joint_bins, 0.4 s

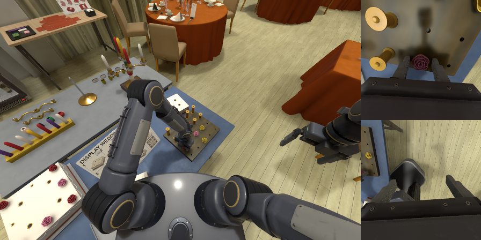R joints 13 -22 -22 114 -25 75 4, 199 -438 381, 0 0 -100, -57 -82 0, 110. L joints -27 72 2 101 -51 26 41, 378 -33 20, 0 0 -100, -59 -81 0, 49. Torso joints 579. Base. Head -1 56. Camera 43 -4 829, 56 -1 -83, -3 -100 0

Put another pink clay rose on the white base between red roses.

128 128 128 128 128 128 128 255 128 130 128 127 128 127 128 69 128 128 128 128 128 128
